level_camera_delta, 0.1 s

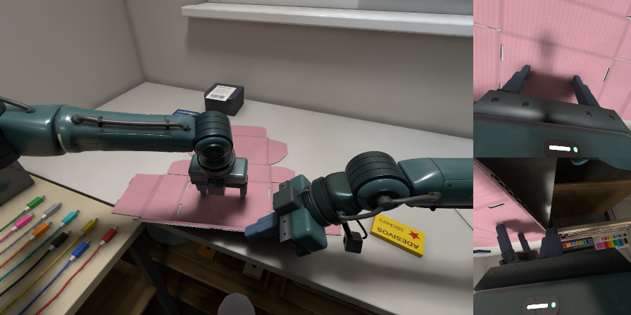R 29 356 222, -71 70 8, -13 -2 -99, 0. L -32 407 360, 3 96 27, 99 0 -12, 83. Base. Head 0 40. Camera 424, 0 64 77, 100 0 0

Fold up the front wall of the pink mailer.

R506504546501501500501 L500513497498501500501 B500500500
